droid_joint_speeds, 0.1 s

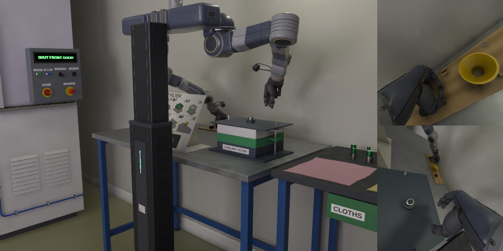R joints 88 95 -107 118 104 -39 -30, 377 -252 1087, 0 0 -100, 66 76 0, 52, tips 15 13 124, 23 80 126, 7 80 125, -10 41 66, -22 40 59. L joints 42 62 -106 54 49 -29 40, 628 280 871, 0 0 -100, -100 -2 0, 3, tips 17 -33 106, 18 -59 108, 6 -44 65, -9 -41 58, -22 -41 53. Torso joints 731. Base. Camera -962 -1181 1270, 66 73 -17, 74 -67 -1

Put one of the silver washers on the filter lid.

[-0.01, 0.00, 0.00, 0.00, 0.00, 0.00, 0.00, 0.46, 0.000, 0.000, 0.000, 0.000, 0.000, 0.000, 0.000, 0.000, 0.000, 0.000, 0.000, 0.000, 0.000, 0.000, 0.000, 0.05, 0.07, 0.03, 0.10, 0.03, -0.09, -0.02, 1.00, 0.000, 0.000, 0.000, -0.011, -0.017, 0.005, 0.000, 0.001, 0.011, 0.000, 0.000, 0.000, -0.002, 0.000, 0.012, 0.000, 0.000, 0.000, 0.00]
